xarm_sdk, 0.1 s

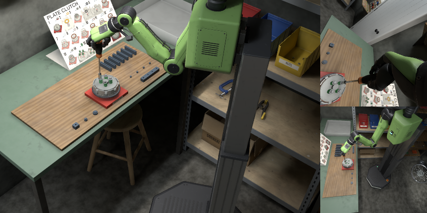R 537 -182 1168, 24 -38 -89, 87 49 3, 23, tips 15 25 125, 23 60 126, 6 68 125, -11 43 56. Base. Camera -8 1325 2317, 12 -72 -69, -98 -20 4
arm.set_servo_cartesian([536.8, -182.4, 1168.4, 178.1, 26.9, 118.6])
arm.set_gripper_position(207)
arm.move_thumb(15.3, 25.3, 124.5)
arm.move_index(23.4, 59.6, 125.9)
arm.move_middle(5.8, 67.7, 124.8)
arm.move_ring(-10.7, 42.7, 55.5)
base.move(0.0, 0.0, 0.0)

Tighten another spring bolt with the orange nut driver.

arm.set_servo_cartesian([536.9, -183.4, 1168.3, 178.5, 26.6, 118.8])
arm.set_gripper_position(76)
arm.move_thumb(17.4, 40.9, 120.6)
arm.move_index(22.6, 52.4, 123.6)
arm.move_middle(5.9, 59.9, 122.2)
arm.move_ring(-10.8, 42.8, 55.6)
